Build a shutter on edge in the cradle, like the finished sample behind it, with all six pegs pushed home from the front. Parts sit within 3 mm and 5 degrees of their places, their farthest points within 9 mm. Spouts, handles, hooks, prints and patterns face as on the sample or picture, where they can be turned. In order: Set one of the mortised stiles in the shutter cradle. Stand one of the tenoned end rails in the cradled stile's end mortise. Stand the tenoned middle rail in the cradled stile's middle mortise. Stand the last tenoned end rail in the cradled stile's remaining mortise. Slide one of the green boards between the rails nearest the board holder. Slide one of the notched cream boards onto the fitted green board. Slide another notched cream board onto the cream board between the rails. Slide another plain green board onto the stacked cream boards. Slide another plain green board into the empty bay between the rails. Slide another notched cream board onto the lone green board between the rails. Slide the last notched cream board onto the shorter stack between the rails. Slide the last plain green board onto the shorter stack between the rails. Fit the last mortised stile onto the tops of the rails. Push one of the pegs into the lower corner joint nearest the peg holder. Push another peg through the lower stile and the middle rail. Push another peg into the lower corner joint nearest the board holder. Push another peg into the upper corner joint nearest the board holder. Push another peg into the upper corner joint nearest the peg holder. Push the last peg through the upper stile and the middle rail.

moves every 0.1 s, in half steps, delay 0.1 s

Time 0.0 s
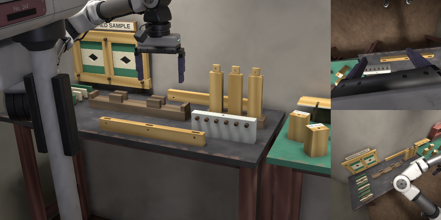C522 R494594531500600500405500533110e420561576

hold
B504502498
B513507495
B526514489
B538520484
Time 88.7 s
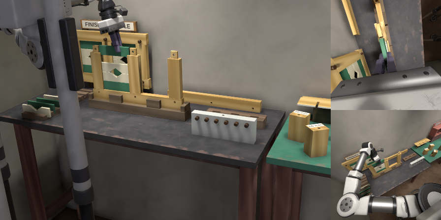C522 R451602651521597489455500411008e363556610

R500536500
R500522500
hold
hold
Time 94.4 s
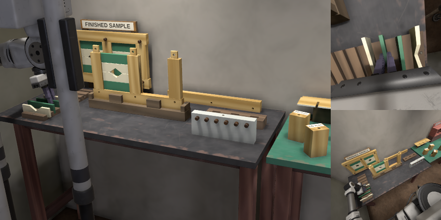C522 R376654657521597489455499411008e337586578

R521434496
R543428489500500500500
R566428484
R580432479
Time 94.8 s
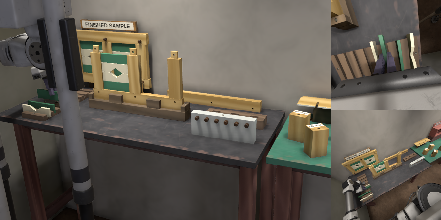C522 R380642656521597489455500411008e336580578

R587438477
R592442476e510482522
R595446477
R595448477
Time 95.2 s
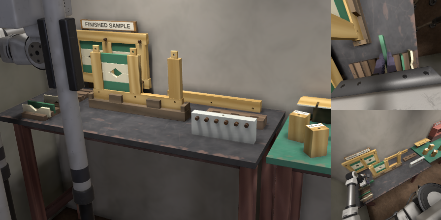C522 R398629651520597489455500411008e337574582

R593450475
R595450474
R596450476
R596452476
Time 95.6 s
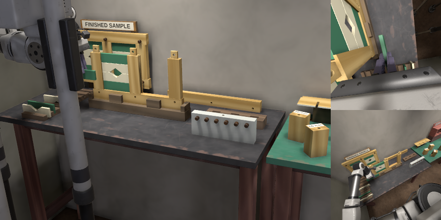C522 R417618646521597490455500411008e341569589

R595452474
R595450474
R596448476
R595448477
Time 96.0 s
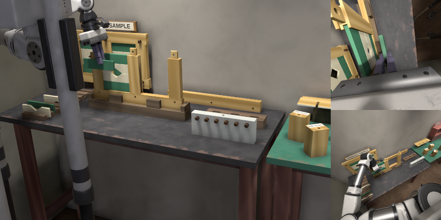C522 R437608640521597490455500411008e349562599

R594446479
R593446482
R594448487
R598450489
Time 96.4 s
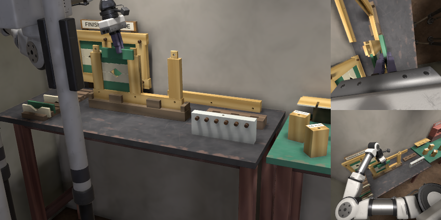C522 R457597636521597490455500411008e362554609

R600458492
R600466492
R591482493
R575496494
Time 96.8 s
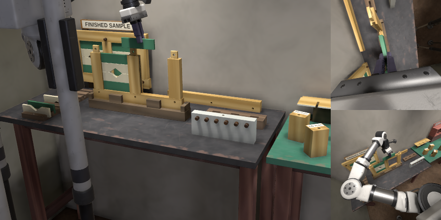C522 R477588634521597489455500411008e379547618

R548520497
R523536499
R507542500
R500538500
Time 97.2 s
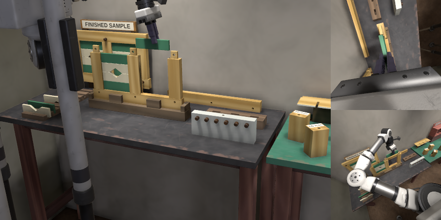C522 R489591633521597490455500411008e389547622

R499524498
hold
hold
hold
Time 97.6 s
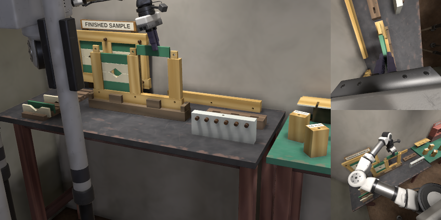C522 R489596633521597490455500411008e388550622

hold
R501500502502498499500
R501504502
R500512500
R500518500
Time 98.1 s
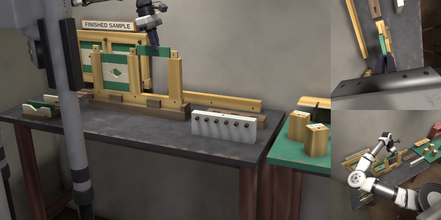C522 R489597633522597491456501410008e388550622

R500514500
hold
R500500500
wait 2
R500522500
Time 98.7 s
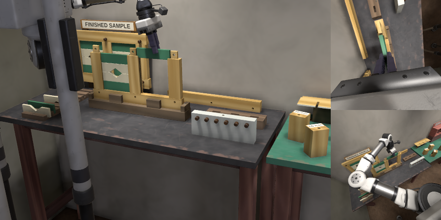C522 R489599633522597491456501410008e388551623

R500548500
R500570500
R501580502
R500588500
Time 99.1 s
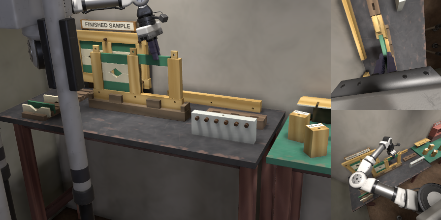C522 R489607633522597491456501410008e387555623

R500588500
R500586500
R502582499
R500566500
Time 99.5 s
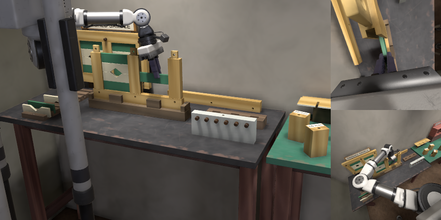C522 R489626633522597490456501410008e387564624

R500546500
R501524502
hold
hold
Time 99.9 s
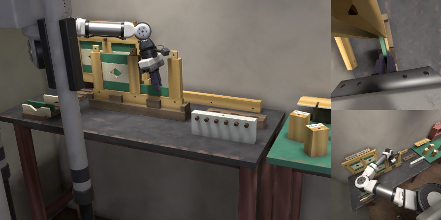C522 R489636633522597490456501410008e388569624

hold
hold
R500500500500500500516
hold
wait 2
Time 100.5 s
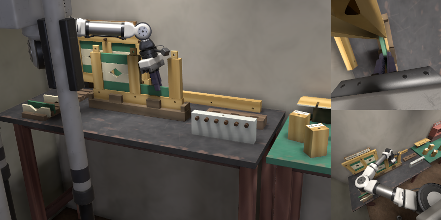C522 R489636633522597490455501410008e388569624

hold
R500498500
hold
hold
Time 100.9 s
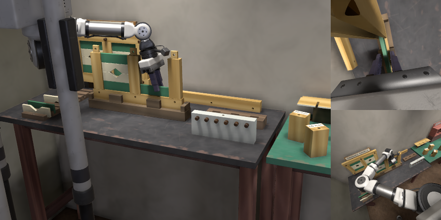C522 R489636633522597490456501410024e388569624

hold
R500478500
R500452500500500500503
R495422496
R488406489
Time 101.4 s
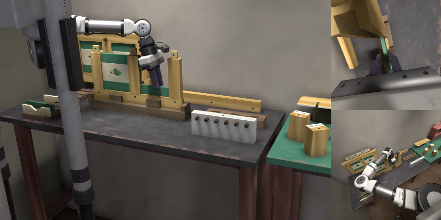C522 R489631633522597490456501410024e387566624

R472404482
R453416478
R427436483
R408456491
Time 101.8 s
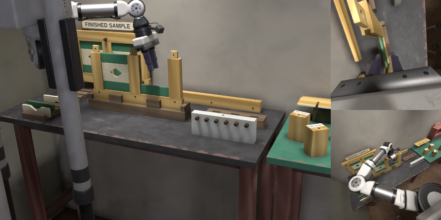C522 R483612630522597491456501410027e381557621

R395478499
R391494504
R390506507
R391512509
